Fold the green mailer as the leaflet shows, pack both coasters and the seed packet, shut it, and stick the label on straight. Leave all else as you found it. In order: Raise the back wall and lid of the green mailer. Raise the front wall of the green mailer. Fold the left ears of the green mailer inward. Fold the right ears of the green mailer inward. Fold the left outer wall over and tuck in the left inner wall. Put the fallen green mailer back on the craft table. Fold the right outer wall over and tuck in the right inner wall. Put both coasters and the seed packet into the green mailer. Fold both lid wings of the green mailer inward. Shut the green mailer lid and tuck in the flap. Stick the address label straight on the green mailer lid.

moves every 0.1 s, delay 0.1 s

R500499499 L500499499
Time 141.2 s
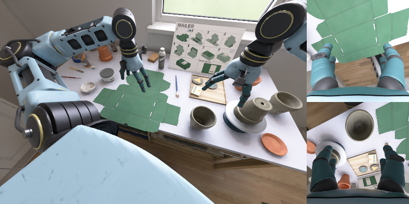C556 R566575313500600500420500561112t519434631i519566631m481566631r481434631e597532244 L478584339500600500580500440112t519566631i519434631m481434631r481566631e406546319 E537555

R500497498 L500497499
R500492498e500493500 L500492498e501492501
R500485498e500486500 L500485498e500485500
R500478499e500479501 L500477498e501478501
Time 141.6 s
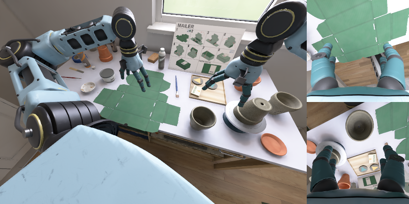C556 R566575313500600500420500561112t519434631i519566631m481566631r481434631e597532244 L478584338500600500580500440112t519566631i519434631m481434631r481566631e406546318 E537555

R500472499e499475501 L500471499e501473501
R500468499e498472501 L500468499e502471501
R500471498e499474500 L501471499e501473501
R500474498e499476500 L500474499e501475501
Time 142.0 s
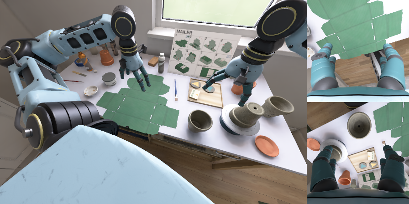C556 R566573313500600500420500561112t519434631i519566631m481566631r481434631e597532244 L478583339500600500580500440112t519566631i519434631m481434631r481566631e406546319 E537555

R501476498e500477500 L500476499e501476501
R501476499e500477501 L500476499e501475501
R500475499e500476501 L500475498e501474501
R500473499e499474501 L500473498e501473501
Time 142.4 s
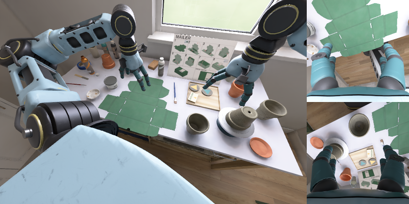C556 R566573313500600500420500561112t519434631i519566631m481566631r481434631e597532244 L478583339500600500580500440112t519566631i519434631m481434631r481566631e406546319 E537555

R500474498e500474500 L500474498e501473500
R500474498e500474500 L500474498e501473500
R500477498e500475500 L501476499e500474500
R500482498e501478500 L501481499e500477500
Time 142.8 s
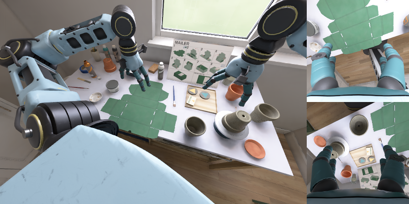C556 R566574313500600500420500561112t519434631i519566631m481566631r481434631e597532244 L478583338500600500580500440112t519566631i519434631m481434631r481566631e406546319 E537555

R500489498 L500488499e500485500
hold
hold
R501499499
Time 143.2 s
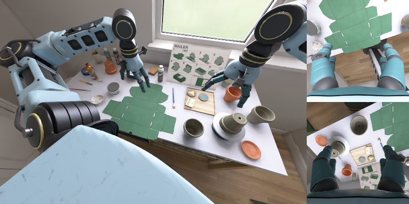C556 R566575313500600500420500561112t519434631i519566631m481566631r481434631e597532244 L478585339500600500580500440112t519566631i519434631m481434631r481566631e406546319 E537555

hold
hold
hold
B498504505
B493514516
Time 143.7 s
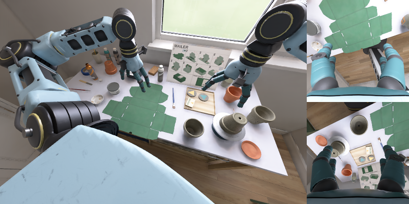C556 R566575313500600500420500561112t519434631i519566631m481566631r481434631e596532244 L478584339500600500580500440112t519566631i519434631m481434631r481566631e405546318 E537555

B487526530
B481537543
B477545552
B474550558
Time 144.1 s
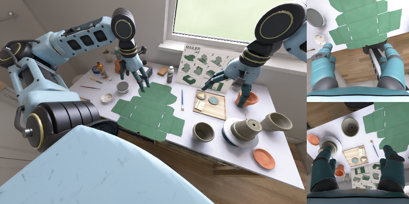C555 R565575313500600500420500560112t519434631i519566631m481566631r481434631e592532247 L477584338500600500580500440112t519566631i519434631m481434631r481566631e399547317 E537555

B473551560
L502499497 B474550558
B476545552
B481537543
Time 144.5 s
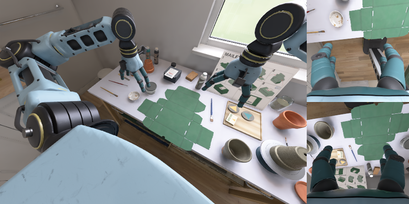C556 R566575312500600500420500561112t519434631i519566631m481566631r481434631e595532245 L478585338500600500580499440112t519566631i519434631m481434631r481566631e403546317 E537555

B487526531
B493514517
hold
hold
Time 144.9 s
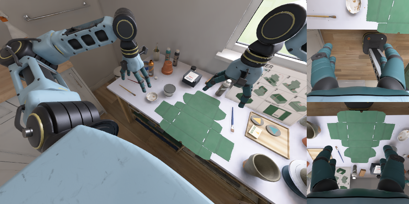C556 R567575312500600500420501561112t519434631i519566631m481566631r481434631e600533243 L479585338501600499580499440112t519566631i519434631m481434631r481566631e409546319 E537555

hold
hold
hold
hold
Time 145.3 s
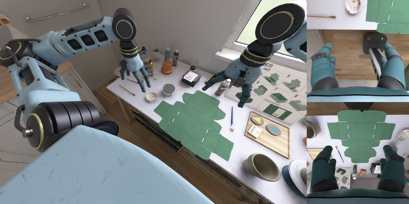C556 R566575313500600500420500561112t519434631i519566631m481566631r481434631e597532244 L478585338500600500580500440112t519566631i519434631m481434631r481566631e405547318 E537555

hold
hold
hold
hold
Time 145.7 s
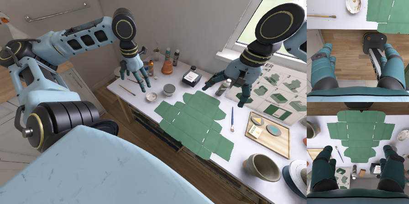C556 R566575313500600500420500561112t519434631i519566631m481566631r481434631e597532244 L478585338500600500580500440112t519566631i519434631m481434631r481566631e406546319 E537555

hold
hold
E492501
E468504
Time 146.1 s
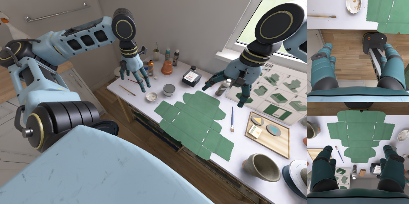C556 R566575313500600500420500560112t519434631i519566631m481566631r481434631e597532244 L478585338500600500580500440112t519566631i519434631m481434631r481566631e406546318 E537555

E435509
E405513
E390514
E395514
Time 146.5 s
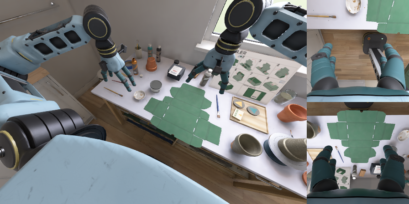C558 R540574329500600500407500536112t519434631i519566631m481566631r481434631e590532272 L448584329500600500594500465112t519566631i519434631m481434631r481566631e385546289 E521557

E420510
E453506
hold
hold
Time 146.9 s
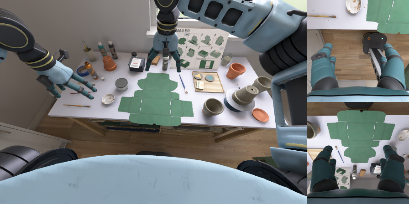C560 R506574338500600500400500503112t519434631i519566631m481566631r481434631e572531300 L420583308500600500600500497112t519566631i519434631m481434631r481566631e373545250 E502559

hold
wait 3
Lt500501500i500499500m500499500r500501500
Lt500507497i500493497m500493497r500507497
Lt500517491i500483491m500483491r500517491
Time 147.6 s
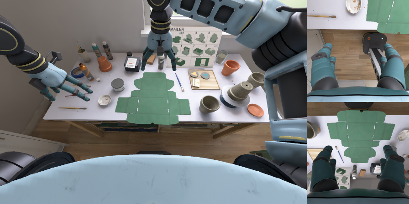C560 R505574338500600500400500502112t519434631i519566631m481566631r481434631e571531301 L419583306500600500600500499112t519568631i519432631m481432631r481568631e373545248 E501559

Lt500524485i500476485m500476485r500524485
Lt500521485i500478484m500478484r500522484
hold
Lt500505495
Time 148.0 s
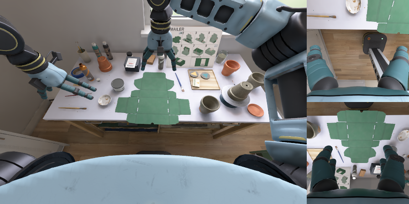C560 R505574338500600500400500502112t519434631i519566631m481566631r481434631e571531301 L419583306500600500600500499112t519593615i519409615m481409615r481591615e373545248 E501559

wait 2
Rt500499500i500501500m500501500r500499500
Rt500493497i500508497m500508497r500492497
Rt500483491i500518491m500518491r500482491
Rt500476485i500524485m500524485r500476485
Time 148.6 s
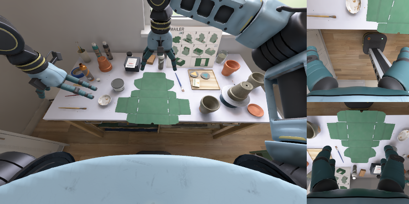C560 R505574338500600500400500502112t519427628i519573629m481573629r481427629e571531301 L419583306500600500600500499112t519594613i519408615m481408615r481592615e373545248 E501559

Rt500479485i500522484m500522484r500478484
hold
hold
Rt500498498
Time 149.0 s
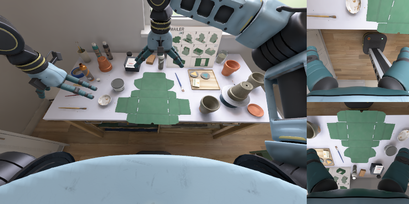C560 R505574338500600500400500502112t519406614i519593614m481593614r481407614e571531301 L419583306500600500600500499112t519594613i519408615m481408615r481592615e373545248 E501559

hold
R506506501499505501500t500510507i500490507m500490507r500510507 L505505504500502499500t500489508i500511507m500511507r500489507
R518522507498518505500t500513508i500487508m500487508r500513508 L515518518501506495500t500487509i500513509m500513509r500487509
R530537512496530508500t500513508i500488507m500488507r500512507 L526530531502510492500t500487508i500513508m500513508r500487508
R538547516495536509500t500512507i500489506m500489506r500511506 L532537539503513490500t500489507i500511507m500511507r500489507
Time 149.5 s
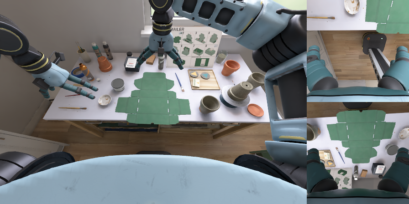C560 R508578340497600499401497515112t519416620i519585620m481585620r481415620e577535301 L422587311504600500600496494112t519584621i519417621m481417621r481583621e374542253 E501559

R540549517495538510500t500512508i500489507m500489507r500511507 L534539541504514489500t500490506i500509505m500509505r500491505
R538548515495538510500t500512508i500488508m500488508r500511508e535525489 L533539541504513489500t500487508i500513508m500513508r500487508
R538547514495538510500t500511506i500488507m500488507r500512507e534523486 L532539540505513488500t500487506i500513506m500513506r500487506
R538547514495538509500t500512503i500488505m500488505r500512505 L532539540505513488500t500488504i500512504m500512504r500488504
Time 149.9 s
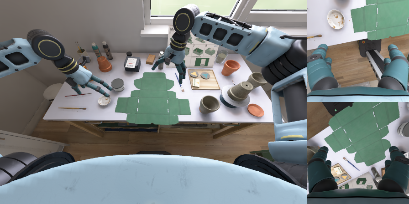C560 R521596345483598497420488559112t519430629i519573627m481573627r481427627e590545296 L433601325516599500596484478112t519570629i519429628m481429628r481571628e379538266 E501559

R538548515495538509500t500512501i500488503m500488503r500514503 L532539541505513488500t500489501i500512501m500512501r500488501
R538549516495538509500t500512500i500490501m500490501 L532540542505513489500t500488500i500513500m500513500r500487500e527508542
R538549516495538510500t500512500i500487500m500487500r500513500 L532540542505513489500t500489500i500512500m500512500r500488500
R538548515496538510500t500512500i500488500m500488500r500511500 L532540541505513489500t500488500i500512500m500512500r500488500
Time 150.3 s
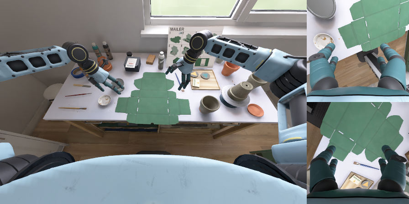C560 R534614352471596501458487590098t519445631i519559631m481559631r481441631e599554291 L445616340530595500588472462094t519555631i519444631m481444631r481556631e388541282 E501559

R534550514496535509500t500512500i500488500m500488500r500511500 L530543538504512489500t500488500i500512500m500512500r500488500
R526554513497527506500t500512500i500488500m500488500r500511500e502521494 L523549531504509491500t500488500i500512500m500512500r500488500
R517559512498518504500t500512500i500488500m500488500r500511500 L515556524503506494500t500488500i500512500m500512500r500488500
R508563511t500512500i500488500m500488500r500511500 L507562517t500488500i500512500m500512500r500488500
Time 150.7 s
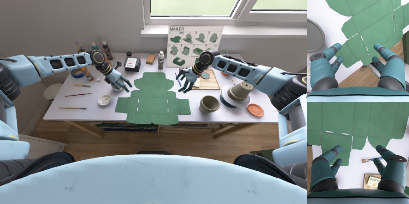C560 R545633357463593509498490599069t519460631i519545631m481545631r481454631e601562288 L454632354541591497578464449066t519540631i519458631m481458631r481542631e400553293 E501559

R503557508t500511500i500488500m500488500r500511500 L503556511t500489500i500512500m500512500r500488500
R500536504t500505500i500488500m500488500r500512500 L501536505t500497500i500504500m500504500r500496500
Ri500498500m500498500r500502500 Lt500489498i500517497m500517497r500483497
Rt500510498i500486498m500486498r500514498 Lt500499500i500502500m500502500r500498500
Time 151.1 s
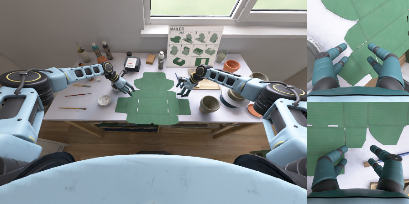C560 R547651360462592510504491600045t519471631i519532631m481532631r481467631e596570289 L456649357543590497576462447045t519530631i519468631m481468631r481532631e407563296 E501559

Rt500501500i500499500m500499500r500503500 Lt500490498i500514497m500514497r500486497
R499499500501500500500t500508498i500486497m500486497r500514497 Lt500502501i500497501m500497501r500503501
R499499500t500496501i500501501m500501501r500500501
hold
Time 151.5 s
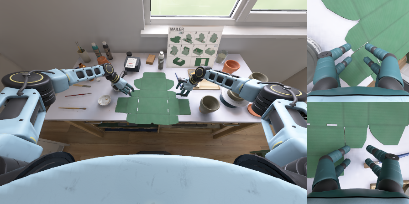C560 R547651360463592511504490599031t519477630i519524630m481524630r481476630e596570289 L456650358542591498577463447031t519524631i519477630m481477630r481523630e407563296 E501559

Ri500505501m500505501r500496501 Lt500502500
hold
hold
R500498498 L500499498
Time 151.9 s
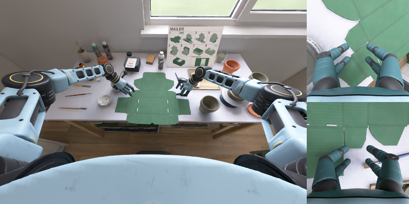C560 R547651360463592511503489599039t519472631i519528631m481528631r481473631e596570289 L456650358542591498577463447038t519527631i519473631m481473631r481527631e407563296 E501559

L500498498
hold
hold
hold
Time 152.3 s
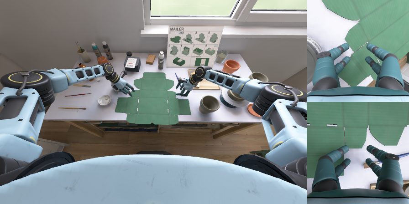C560 R547651360463592511503489599039t519472631i519528631m481528631r481473631e596570289 L456649358542591498577463447038t519527631i519473631m481473631r481527631e407563296 E501559

R499505499 L499505498
R498510499 L499511498
R498514499 L498515498e508506502
R498514497 L498515497501499500500e506505502
R497510490 L497510490e496502497
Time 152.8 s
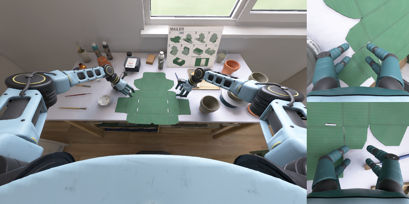C560 R546654360463592511503490599039t519472631i519528631m481528631r481473631e594572289 L455653357542591498577463447038t519527631i519473631m481473631r481527631e408565296 E501559

R496504482 L496504481
R493503477 L493502475
R490502476500499500500r500494502e510495495 L491502473
R488501476r500492502 L489501474m500496501
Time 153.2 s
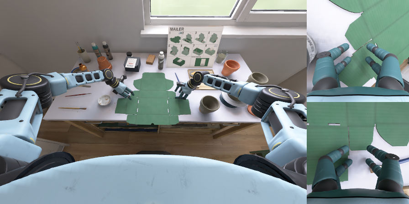C560 R544656355463592511503489599039t519472631i519528631m481528631r481479629e598571287 L453655352542591500577464447038t519527631i519473631m481476630r481527631e401563293 E501559

R488501476r500490503 L488501474499499500500m500495502
R487501475r500488503 L488501474m500494502
R488502475499499500500r500488503 L488501474m500493502
R487502475r500487502 L488501474m500492502
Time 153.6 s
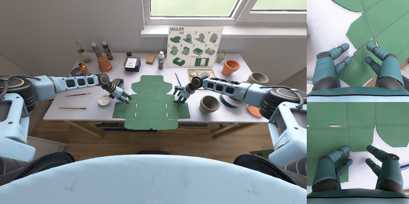C560 R540656347463592511503489599039t519472631i519528631m481528631r481478630e601569285 L449655343542591500578464448038t519527631i519473631m481476630r481527631e394560288 E501559

R488502477r500486502 L489501475
R492502483r500486502 L492502482m500492502
Rr500486502 L496502490m500491501
Rr500487502
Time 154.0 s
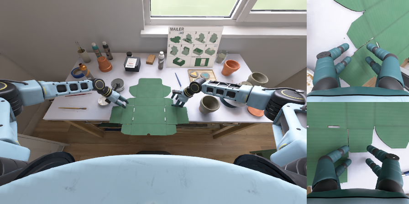C560 R537655341463592510502489599039t519472631i519528631m481528631r481474630e603569285 L446655336542591500578464448038t519527631i519473631m481475631r481527631e390559284 E501559

Rr500487502 Lm500490501
hold
R499500497t500494500i500506500m500506500r500480501 L499501498m500490502
R497489495500500501500t500482500i500518500m500518500r500466498 L499495498m500489502e500495501
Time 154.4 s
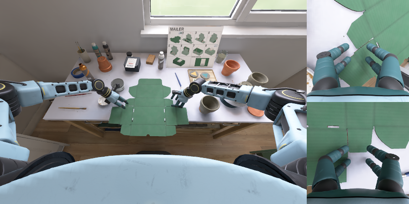C560 R537655340463592510502490599039t519472631i519528631m481528631r481473631e603569284 L446655336542591499578464448038t519527631i519473631m481475630r481527631e390559284 E501559

R494478491500500502500t500476500i500524500m500524500r500456494 L500488499
R488477482499500503500i500520500m500520500r500466493 L500482500
R481485473497499505500r500494499 L499480501500499499500m500501500
R477493467496499505500r500510503 L498482502500498496500m500506499
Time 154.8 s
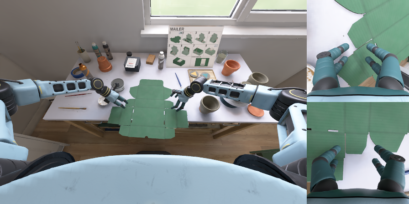C560 R534649336461592509502491600085t519449632i519550631m481550631r481432627e606567282 L446651335542591499578464449038t519527631i519473631m481465632r481527631e389556283 E501559

R476497465495499506500r500515504e502500498 L497486505501498492500m500507499
R476498465495499506500 L495491506501497489500
R476498465496499506500 L494493507501497488500
R476498464496499507500 L493494507500497488500
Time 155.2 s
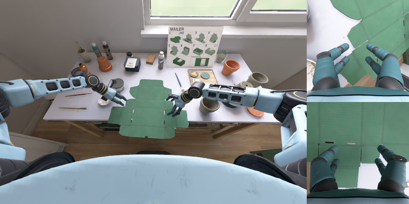C560 R525648324455589504501496600089t519448631i519553631m481553631r481445631e607567281 L445646338551586501575457451039t519527631i519472631m481471631r481527631e386558279 E501559

R476499464497500510500 L493494508500497488500
R476501465498500516500 L493494508501497489500
R476503466499499521500 L493494508501497489500
R479510470499499524500 L494494508501497489500
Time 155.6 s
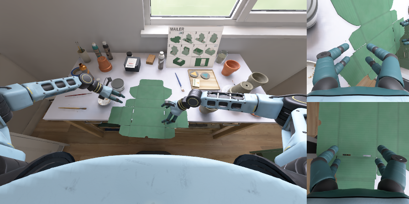C560 R516648311442582501501500600089t519448631i519553631m481553631r481446631e609571277 L442644341562578504570446453039t519527631i519472631m481472631r481527631e385561277 E501559

R484517477501500523500 L494495507501497489500m500501500
R491518485505500516500 L496497506501497491500
R497514491511500508500 L497498504501498493500
R500509494514500503500 L498499503500499494500
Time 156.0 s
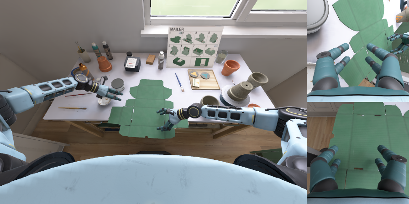C560 R510653304424565503501497600089t519448631i519553631m481553631r481446631e610578271 L441642344572570507564438455039t519527631i519472631m481472631r481527631e385564277 E501559

R501505495516500501500 L497499502500499495500
R500504495516500500500 L497500502500498495500e502510499
R500502494516500500500 L497500503501498495500
R499502494516500500500 L497500503501498495500
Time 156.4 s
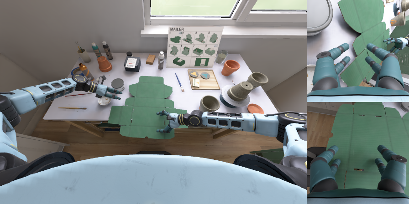C560 R510655303424563515501477597089t519448631i519553631m481553631r481446631e611580267 L440642345576565508561434456039t519527631i519472631m481472631r481527631e386567276 E501559

R500503495516500501500 L498500502501499495500e503510499
R501504496516501500500r500501501 L498499502500499496500
R501504497515501500500 L498500503500499496500
R501503497510501500500 L499500502500499497500
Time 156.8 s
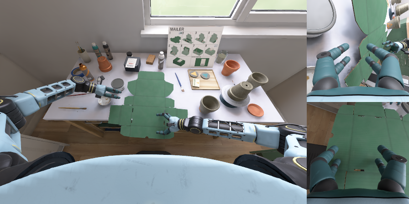C560 R509656301424559527501459591089t519447631i519553631m481553631r481446631e612587257 L438642347580560509557430457039t519527631i519472631m481472631r481527631e387570276 E501559

hold
R501500499502500500500r500501500
L500499499
hold
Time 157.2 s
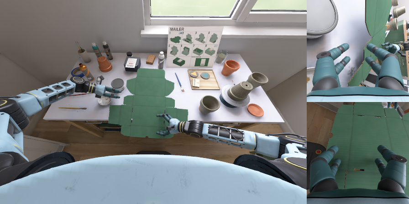C560 R510656301424557531501453588089t519447631i519553631m481553631r481447632e612588254 L438642347581558510556429457039t519527631i519472631m481472631r481527631e387570276 E501559

hold
hold
R500501500
Rr500501499
hold
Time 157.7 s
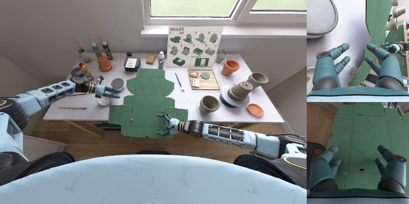C560 R510657301424557531501453588089t519447631i519553631m481553631r481447631e612588254 L438642347581558510556429457039t519527631i519472631m481472631r481527631e387570276 E501559

R501500499
hold
hold
hold
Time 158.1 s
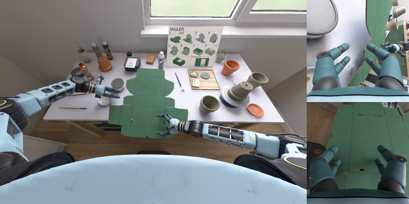C560 R510657301424557531501453588089t519447631i519553631m481553631r481448630e612588254 L438642347581558510556429457039t519527631i519472631m481472631r481527631e387570276 E501559

L514502500498504498500e510512506
Rr500500501 L528504501497508496500e520521512
L538505500496508493500e524526513
L540503499497506492500e522524509
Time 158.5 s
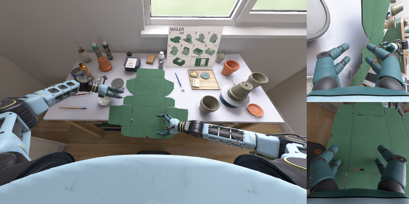C560 R510657301424557531501453588089t519447631i519553631m481553631r481447631e612588254 L446643347584555502550426455039t519527631i519472631m481472631r481527631e392576280 E501559

L540501497498504492500
L540500496498503492500
L540500496498503491500
R499500499499500500500 L538501497499503491500t500495500i500505500m500506500r500495500e522518507
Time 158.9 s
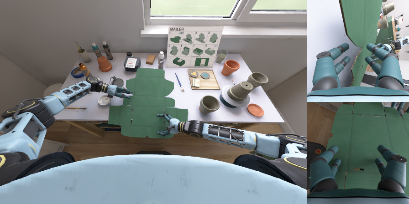C560 R510657301424557531501453588089t519447631i519553631m481553631r481447631e612588254 L461643346589546496539419456039t519527631i519472631m481472631r481527631e399582282 E501559

R496499499494503500500 L525503499503503494500e517515503
R492497499487505501500 L512505500507502496500t500495500i500505500m500506500r500495500
R492495500483505501500 L503506500510501497500t500495500i500505500m500506500r500495500
R495495502481503501500 L500507500512500497500t500495500i500505500m500506500r500495500
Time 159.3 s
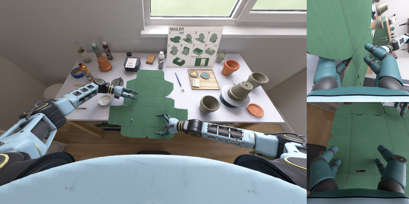C560 R508656301425560527505465594089t519447631i519553631m481553631r481447631e611588256 L467645346592540496533420449028t519521631i519478631m481479631r481522631e403587282 E501559

R498496504481501501500 L500508499512501497500t500495500i500499500m500506500r500495500
R500497504480500501500e496478536 L500508498512501497500t500495500i500498500m500506500r500495500
R501498505480500501500e494480532 L500508497512501497500t500495500m500506500r500495500e505511493
R501499506481500501500e493487524 L499507496512501497500t500495500m500506500r500495500e503511491
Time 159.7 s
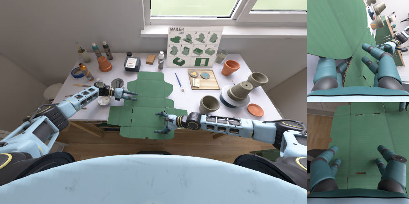C560 R507654302424564513507488599089t519447631i519553631m481553631r481447631e610582268 L467648346593537500529427437025t519515631i519474632m481486631r481516631e405590281 E501559

R501500505487499501500 L499502494515501498500t500495500i500502499m500506500r500495500
R501502504492498500500 L499496492519500498500t500495500i500502499m500506500r500495500
R501504504496498500500 L498492491521500498500t500495500i500502499m500506499r500495500
R501505504497498500500m500504500 L498491491522500497500t500495500i500502499m500503499r500495500
